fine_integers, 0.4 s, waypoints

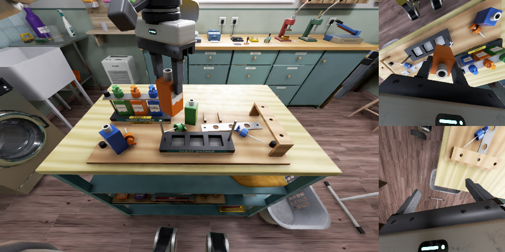R 350 -349 242, 0 0 -100, 87 50 0, 110. L 397 77 247, 0 1 -100, 54 84 1, 45. Base. Head 5 46. Camera 121 7 396, 69 6 -72, 8 -100 0
35010,-34885,24231,15702,27188,-17,11000,39661,7723,24742,-8810,-30149,-94,4456,0,0,0,821,8003

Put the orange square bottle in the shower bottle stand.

34992,-34892,24211,15703,27190,-7,11000,39489,3142,24757,-16891,-26502,-12,3960,-14,0,0,826,8001
